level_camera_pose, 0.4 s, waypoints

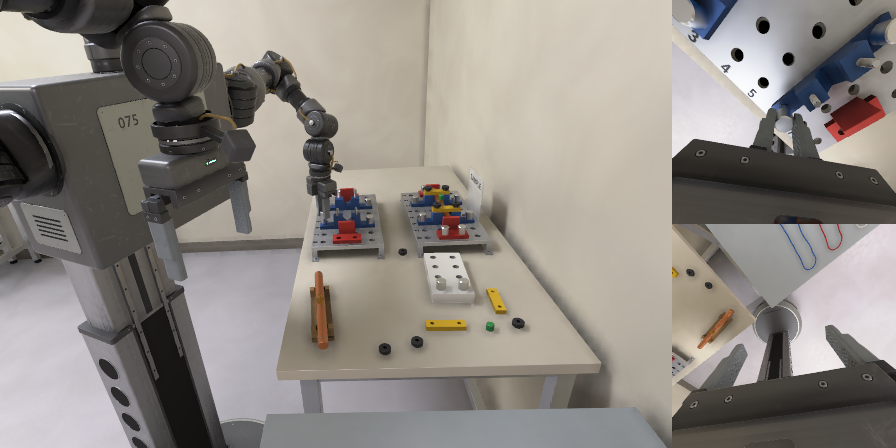R -165 221 421, 0 100 0, -42 0 -91, 110. L -71 520 1163, 0 100 0, 57 0 -82, 23. Camera 611, -3 43 90, 100 6 0
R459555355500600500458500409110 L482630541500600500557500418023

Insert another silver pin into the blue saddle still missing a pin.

L482632541500600500558500419000
